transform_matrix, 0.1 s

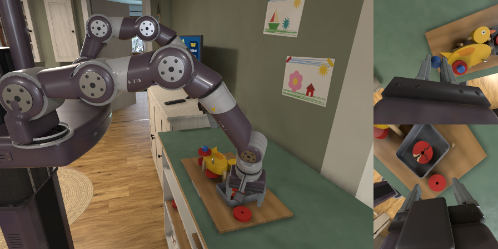R 592 -155 81, 10 31 -95, 94 -33 -1, 80. L 562 221 184, 29 2 -96, -29 -95 -11, 26. Base. Camera 375 -718 545, 6 93 -36, 100 -7 0
right matrix: 0.318 0.943 0.095 0.592 0.890 -0.332 0.311 -0.155 0.325 -0.014 -0.945 0.081; gripper: 0.080
left matrix: 0.913 -0.286 0.291 0.562 -0.305 -0.952 0.022 0.221 0.271 -0.109 -0.956 0.184; gripper: 0.026
base: 0.000 0.000 0.000

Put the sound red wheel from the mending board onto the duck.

right matrix: 0.319 0.943 0.095 0.592 0.890 -0.332 0.312 -0.156 0.326 -0.014 -0.945 0.077
left matrix: 0.913 -0.286 0.291 0.562 -0.305 -0.952 0.021 0.221 0.271 -0.108 -0.956 0.184; gripper: 0.000
